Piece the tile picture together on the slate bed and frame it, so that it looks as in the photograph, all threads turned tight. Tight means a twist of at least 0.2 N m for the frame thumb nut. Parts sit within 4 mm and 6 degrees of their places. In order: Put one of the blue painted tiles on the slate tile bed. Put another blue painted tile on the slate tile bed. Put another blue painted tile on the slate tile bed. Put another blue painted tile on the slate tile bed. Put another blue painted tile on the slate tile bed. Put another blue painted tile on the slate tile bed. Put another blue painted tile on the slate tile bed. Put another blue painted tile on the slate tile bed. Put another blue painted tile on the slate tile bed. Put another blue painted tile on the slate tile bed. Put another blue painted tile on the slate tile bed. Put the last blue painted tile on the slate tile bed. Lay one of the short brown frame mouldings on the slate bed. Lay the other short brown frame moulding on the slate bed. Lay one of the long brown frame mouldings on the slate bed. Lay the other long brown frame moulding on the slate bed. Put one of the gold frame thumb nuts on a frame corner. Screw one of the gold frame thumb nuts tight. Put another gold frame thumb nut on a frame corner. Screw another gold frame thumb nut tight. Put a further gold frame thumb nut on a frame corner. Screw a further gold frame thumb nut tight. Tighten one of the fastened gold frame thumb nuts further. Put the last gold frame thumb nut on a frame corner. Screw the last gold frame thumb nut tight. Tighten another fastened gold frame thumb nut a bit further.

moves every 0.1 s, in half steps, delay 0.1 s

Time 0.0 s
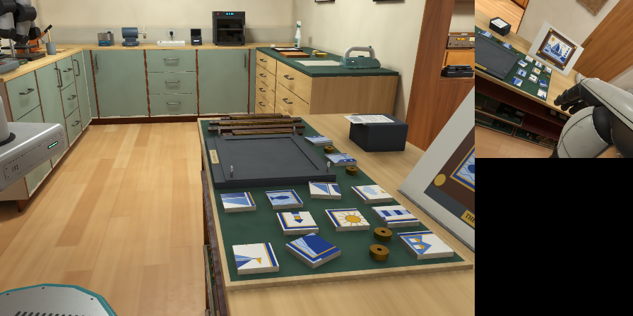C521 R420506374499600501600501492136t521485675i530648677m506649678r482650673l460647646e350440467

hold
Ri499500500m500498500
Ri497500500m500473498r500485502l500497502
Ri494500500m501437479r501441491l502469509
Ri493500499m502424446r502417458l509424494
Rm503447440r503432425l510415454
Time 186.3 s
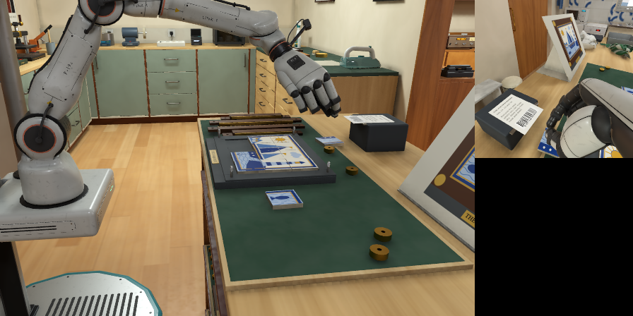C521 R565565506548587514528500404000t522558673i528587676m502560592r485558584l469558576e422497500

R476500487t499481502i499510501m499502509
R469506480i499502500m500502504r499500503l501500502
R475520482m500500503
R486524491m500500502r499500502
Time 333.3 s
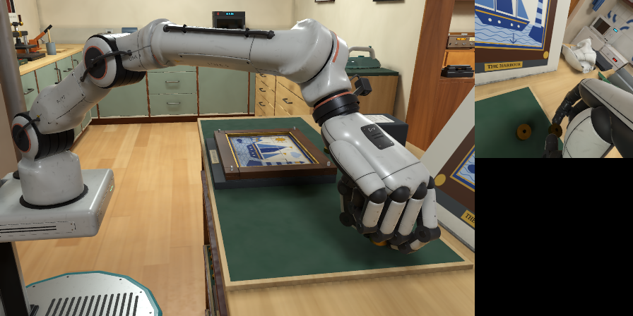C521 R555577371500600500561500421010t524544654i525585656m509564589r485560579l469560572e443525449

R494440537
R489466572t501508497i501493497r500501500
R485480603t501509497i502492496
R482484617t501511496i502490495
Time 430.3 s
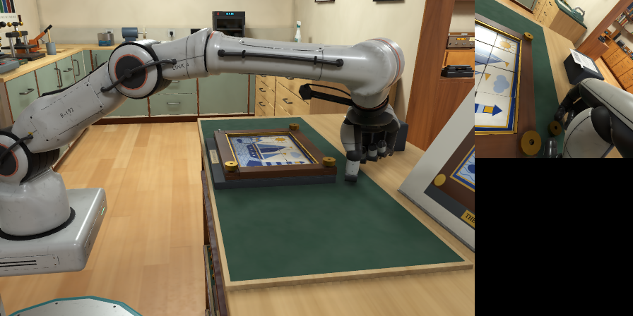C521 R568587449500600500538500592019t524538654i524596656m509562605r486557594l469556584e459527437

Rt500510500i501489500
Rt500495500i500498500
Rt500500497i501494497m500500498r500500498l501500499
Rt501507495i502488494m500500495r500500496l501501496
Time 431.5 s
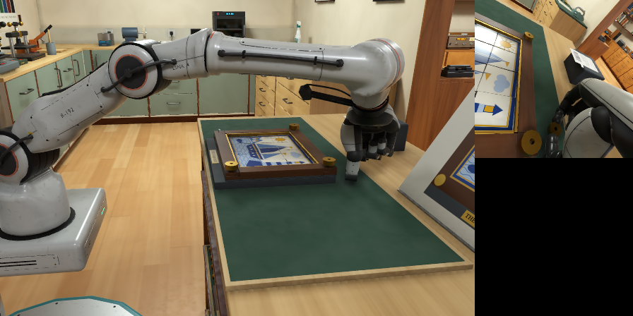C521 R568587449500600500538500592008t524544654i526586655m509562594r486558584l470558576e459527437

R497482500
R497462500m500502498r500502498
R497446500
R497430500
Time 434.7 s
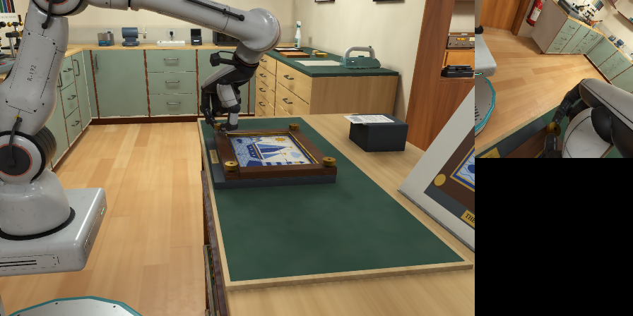C521 R492576499500600500439500579009t525544654i526585656m509564589r485560580l469559573e417491458

R499506499
R499504499
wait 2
R499502496
R500502494t502512496i501489495
Rt500504499i500496499
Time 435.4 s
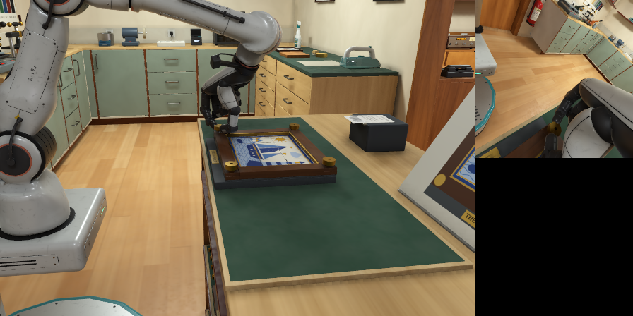C521 R492577499500600500439500579009t525544654i526586656m509564589r485560580l469559573e417491458

Rt500499500i501500500
Rt501498500i501501500
Rt500498500i500501500
Rt500497500i499501500
Rt500496500i500502500
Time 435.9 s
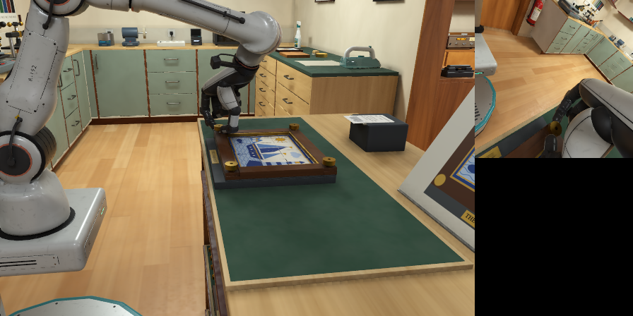C521 R492578499500600500439500579014t525541654i526589656m509564589r485560580l469559573e417491458

Rt500499500i500502500
Ri500502499
Rr501500500l499500500
hold
Ri499501500m500499506r500500504l500498503
Rt499500501i499502501m500499508r500498505l501499504
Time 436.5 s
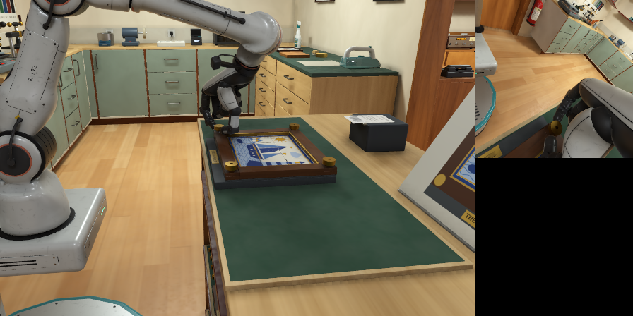C521 R492578499500600500439500579016t525540654i525592655m509563590r486560581l468559573e417491458

R499492499m500499508r500496506l502498507
R499488499m500500508r500498508l501499504
Rm500499508
Rr499501505l500500502
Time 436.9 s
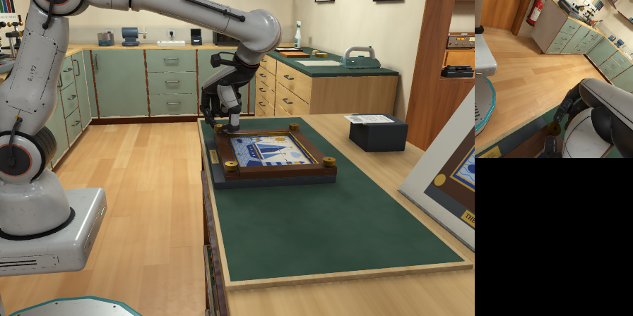C521 R492576499500600500439500579016t524540655i525593656m509562600r486557589l469557579e417491458

Rm500500503r500500503
Rr500500503l501500502
Rm500500501l501500502
Rr500500501
R497498497l500499502
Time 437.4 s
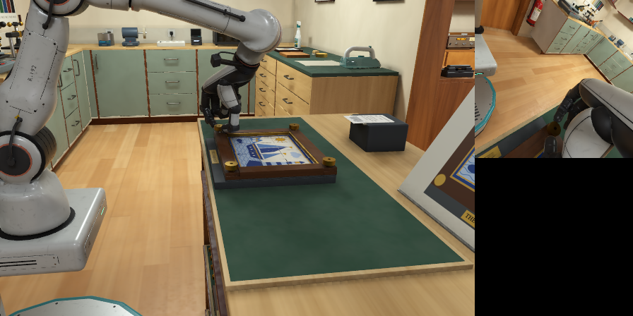C521 R492577499500600500439500579016t524540655i525593656m509562605r486557594l470557583e417491458

hold
hold
Rl501500501
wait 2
R488498470
R481496449
R500496477
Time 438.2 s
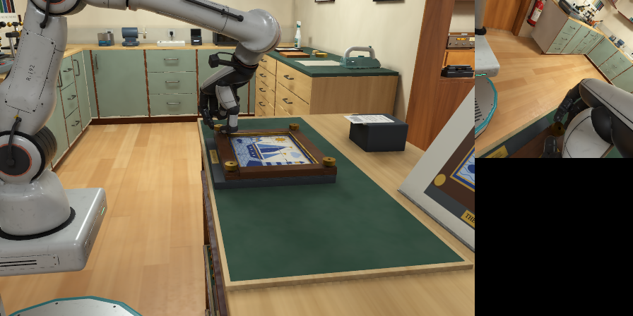C521 R490577494500600500439500579016t524540655i525593656m509562605r486557594l470556584e416491457

R529498519
R556500527
R573502516
R526504533i500491498
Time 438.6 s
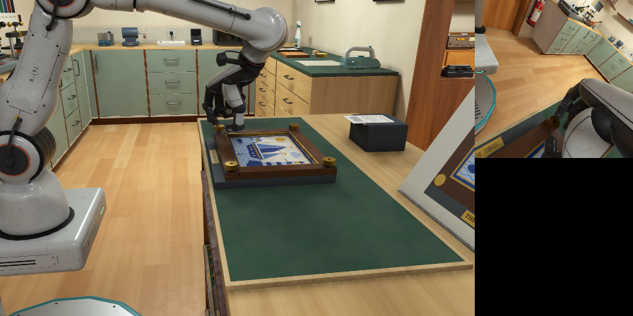C521 R499576497499600500439500579019t524540655i524599658m509562605r486557594l470556584e424494458

R463500557i500492498
R440496533i500498500
R445496483i500501500
R441496473
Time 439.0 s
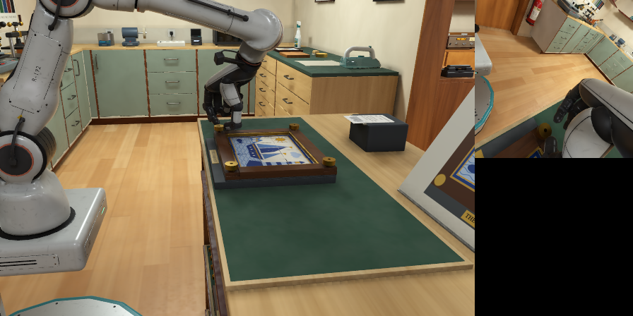C521 R492576503500600499439501579017t522538655i524592656m509562605r486557594l470556585e419492459

R432498484
R475498466t504508498
R534498440t502508497
R554502467t500501499
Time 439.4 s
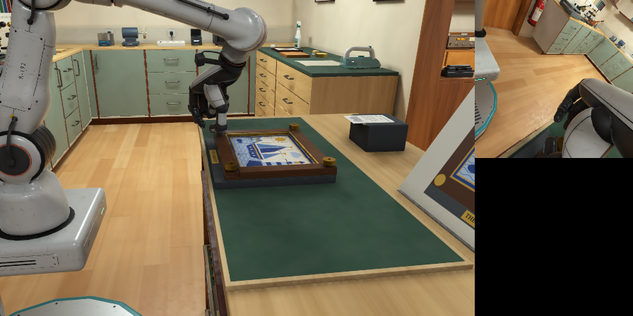C521 R485576496501600500439500579016t525540655i524594656m509562605r486557594l470556585e409489456

R551502512t499499500
R557500525
R570500516i499496500
R523502533i500491498
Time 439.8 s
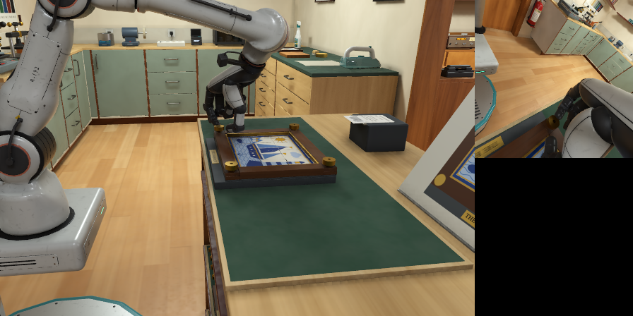C521 R497576497499600500439499579020t524540654i523601658m509562605r486557594l470556585e420493457

R463500557i501492498
R441496531i500498499
R447496482i500501500
R441498473
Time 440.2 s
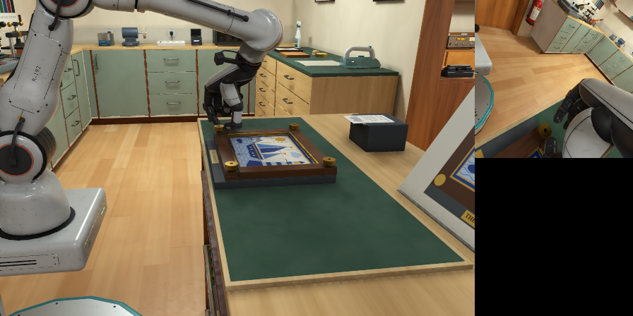C521 R491576502500600499439501579019t520536655i524593656m509562605r486557594l470556585e417491459

R431500483
R474498464t504508498
R534496440t502508498
R556500466t500501500
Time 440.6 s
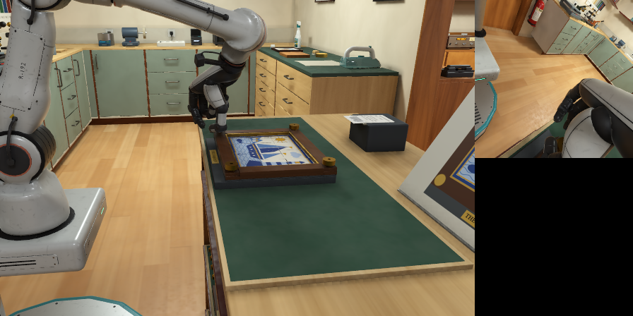C521 R485576496501600500439500579016t525540654i524594656m509562605r486557594l470556585e409489456

R551502515
R557500525
R570502513i499496499
R523504530i500491498
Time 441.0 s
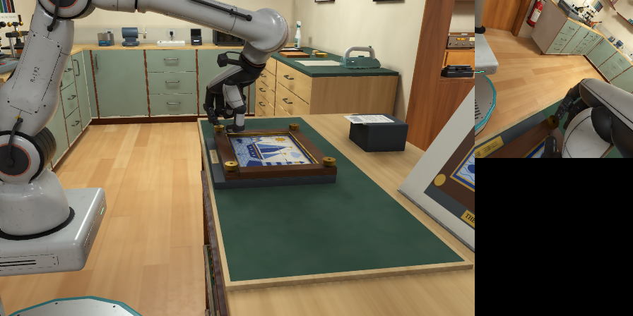C521 R497576497499600500439499579020t525540654i523601658m509562605r486557594l470556585e420493457

R463500557i501492498
R440494533i500499500
R447496485
R441498473
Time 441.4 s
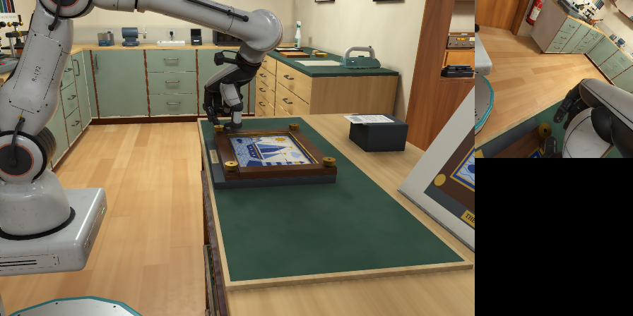C521 R491576502500600499439501579019t520536655i524593656m509562605r486557594l470556585e417491459

R431500483
R474498464t504508498
R534498440t502508498
R557500464t500501500
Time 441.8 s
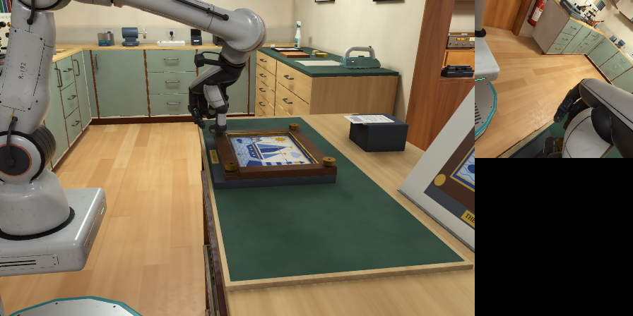C521 R485576496501600500439500579016t525540654i524593656m509562605r486557594l470556585e409489456

R552500514
R557500525
R572502514t499499500
R525504532i500492498
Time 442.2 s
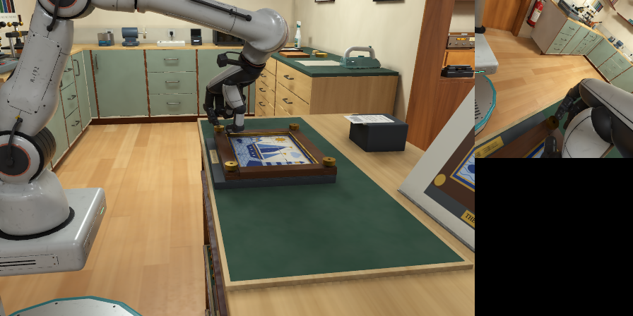C521 R497576497499600500439499579019t525540655i523600658m509562605r486557594l470556585e420493457

R463500557i501493498
R441496531i500499499
R445496483
R438496473i500501500
